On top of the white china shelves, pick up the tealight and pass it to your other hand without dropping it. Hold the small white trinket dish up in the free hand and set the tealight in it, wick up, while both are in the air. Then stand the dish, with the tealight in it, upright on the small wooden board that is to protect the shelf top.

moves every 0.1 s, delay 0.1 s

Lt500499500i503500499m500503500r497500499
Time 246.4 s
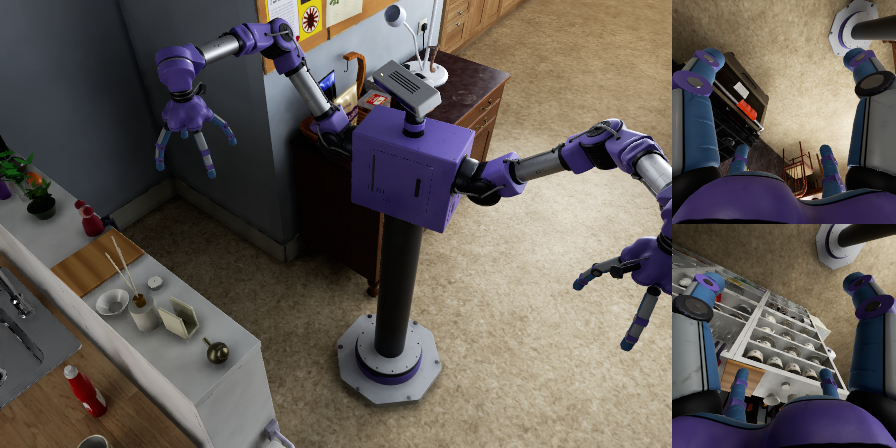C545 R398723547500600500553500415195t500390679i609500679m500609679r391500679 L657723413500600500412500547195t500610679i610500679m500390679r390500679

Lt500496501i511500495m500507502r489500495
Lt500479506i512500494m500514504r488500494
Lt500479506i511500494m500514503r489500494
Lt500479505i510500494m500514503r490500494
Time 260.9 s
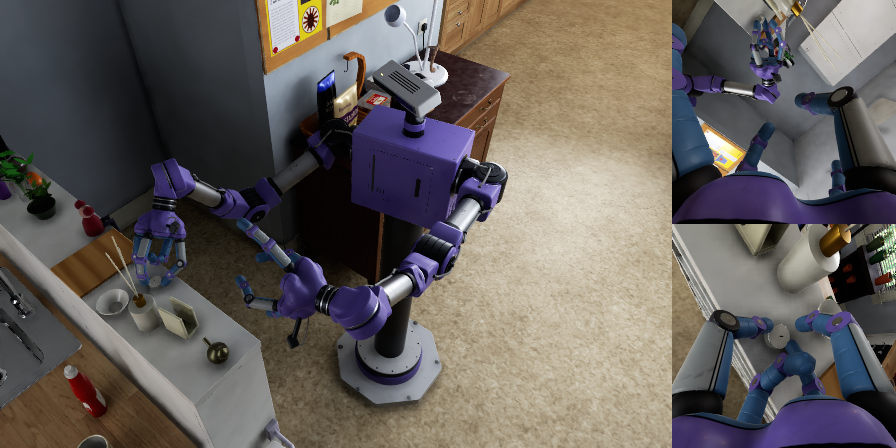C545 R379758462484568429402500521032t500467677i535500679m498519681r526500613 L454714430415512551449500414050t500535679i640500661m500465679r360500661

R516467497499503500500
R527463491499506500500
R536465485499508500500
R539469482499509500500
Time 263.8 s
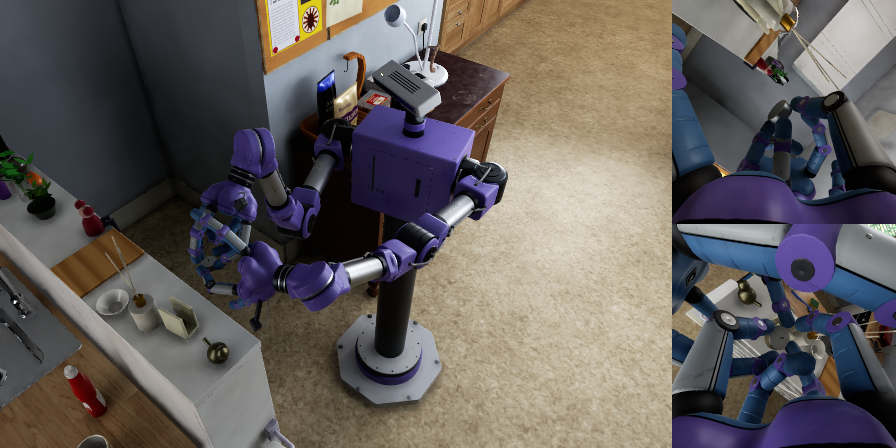C545 R427716441460564435415501553032t500468676i535500679m497519681r526500613 L429717438410517539460495409036t500526679i640500661m500470680r360500661

Lt500495499
Lt500494498m500506498
Lt500494497m499508496
Lt500494496m499510495
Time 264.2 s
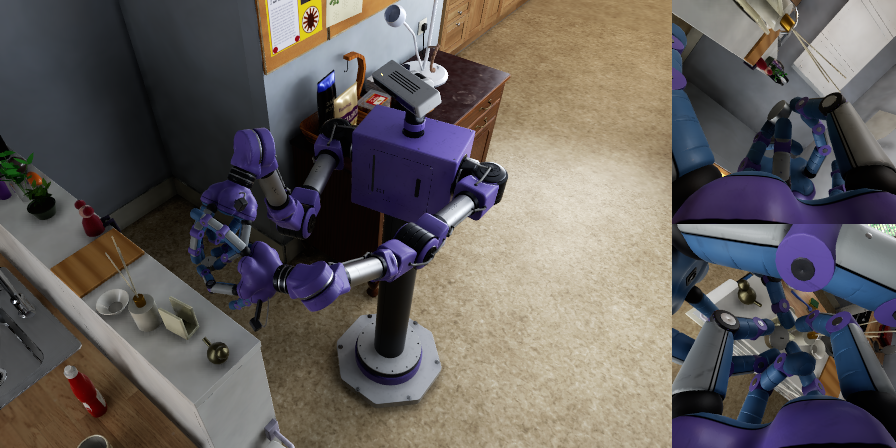C545 R427716441460564435415501553032t500468676i535500679m496519681r526500613 L429717438409517539460495409033t500525680i640500661m500472680r360500661

Lm499512495
Lt500494496m499512495
Lt500494496
Rt500489500m500506500
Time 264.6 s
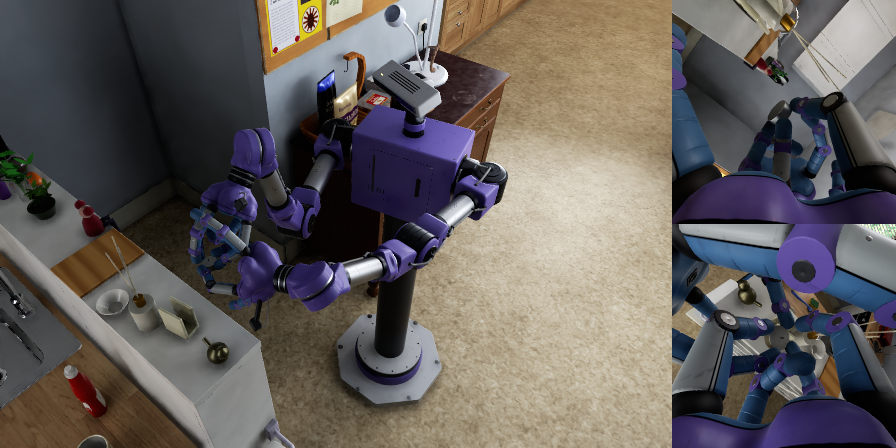C545 R427716441460564435415501553032t500468676i535500679m497519681r526500613 L429717439410517539460495409032t500525679i640500661m500474680r360500661

Rt500492498
Rt500493497
Rt500488500m500506500
Rt500486503m502506500
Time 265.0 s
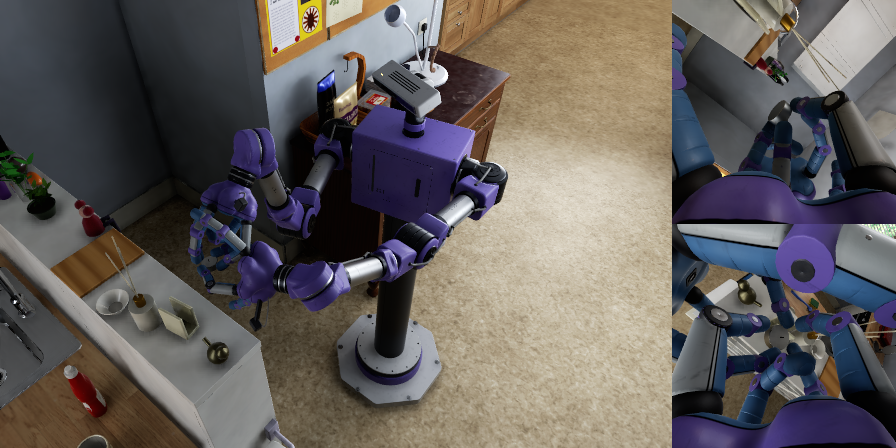C545 R427716441460564435415501553045t500460674i535500679m497524681r526500613 L429717438410517539460495409032t500526678i640500661m499474679r360500661

Rt500488504m502506500
Rt500494503m502506500
Rm502506500
Rm501506500
